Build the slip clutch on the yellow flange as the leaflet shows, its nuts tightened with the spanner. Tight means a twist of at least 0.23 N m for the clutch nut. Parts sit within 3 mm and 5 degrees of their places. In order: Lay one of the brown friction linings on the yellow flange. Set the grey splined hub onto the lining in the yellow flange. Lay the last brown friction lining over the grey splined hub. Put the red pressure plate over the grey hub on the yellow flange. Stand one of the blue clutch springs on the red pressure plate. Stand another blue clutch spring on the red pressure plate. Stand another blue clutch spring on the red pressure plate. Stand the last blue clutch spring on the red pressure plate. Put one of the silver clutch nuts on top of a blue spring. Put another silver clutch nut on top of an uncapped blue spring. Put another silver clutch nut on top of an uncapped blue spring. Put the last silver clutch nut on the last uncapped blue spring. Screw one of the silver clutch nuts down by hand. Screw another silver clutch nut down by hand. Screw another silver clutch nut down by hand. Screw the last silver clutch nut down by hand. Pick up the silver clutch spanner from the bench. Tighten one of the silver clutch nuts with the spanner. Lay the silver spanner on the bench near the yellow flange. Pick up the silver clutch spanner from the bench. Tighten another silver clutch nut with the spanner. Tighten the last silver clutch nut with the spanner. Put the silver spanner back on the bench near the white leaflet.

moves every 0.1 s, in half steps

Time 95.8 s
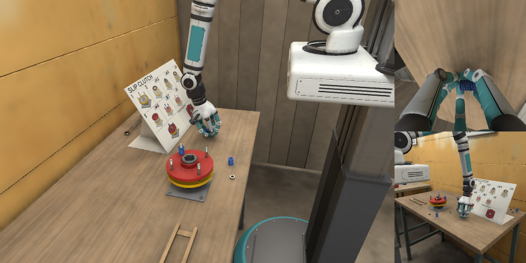C530 R509641487533594495483511598009t500488646i512496646m507510645r493510645l488496646e520485476

R500502500499500481500
hold
R503498499499500497500
hold
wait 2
Rt500498500i501500500m501501500r499501500l499499500
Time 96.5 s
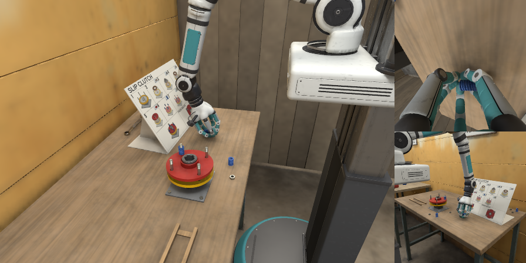C530 R509641487539592495484512598009t500488646i512496646m507510645r493510645l488496646e518488476

R502498501t500491501i508497501m505507501r495507501l492497501
Rt500485501i514495501m509512501r491512501l486495501
Rt500486501i515495501m509512501r491512501l486496501
hold
hold
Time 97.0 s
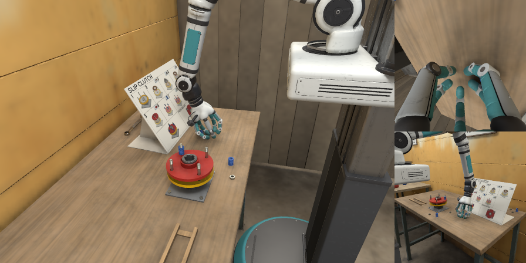C530 R509641487539592495484512598039t500472647i526491647m516522646r484522646l475492647e518488476

hold
hold
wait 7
R504492500
R506486501
R507478499500500504500
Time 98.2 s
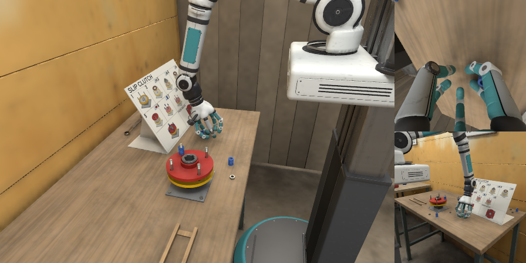C530 R509639487539592495484512598042t500471647i528491647m517524647r483524647l473491647e518487476

R507474499501498510500
R507472499500496516500
R504472500500492521500
R499476502498484520500
R495478502496476516500
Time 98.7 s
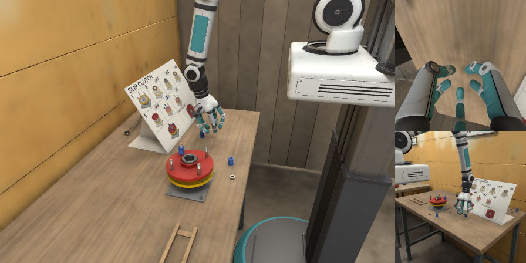C530 R509633487525597497475509597042t500471647i528491647m517524647r483524647l473491647e524476475

R490482501494468515500
R483484502494464515500
R480486503496464516500
R475486505498462517500
R478488504498462517500
